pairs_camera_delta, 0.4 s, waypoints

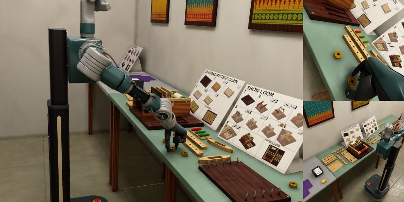R 92 203 1364, -5 97 25, 65 -16 74, 22, tips 15 21 124, 15 73 125, 6 43 74, -10 40 66, -21 39 60. Base. Camera 1348, 5 -97 -25

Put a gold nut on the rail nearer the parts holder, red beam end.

position x=+0 y=+0 z=+0 rotation rx=-0.1 ry=-0.3 rz=+0.2 grip=-9 thumb thumb_x=+0 thumb_y=+7 thumb_z=+0 index index_x=+0 index_y=-7 index_z=+0 middle middle_x=+0 middle_y=+0 middle_z=+1 ring ring_x=+0 ring_y=+0 ring_z=+0 little little_x=+0 little_y=+0 little_z=+0 | base forward=+0 left=+0 turn_left=+0.0
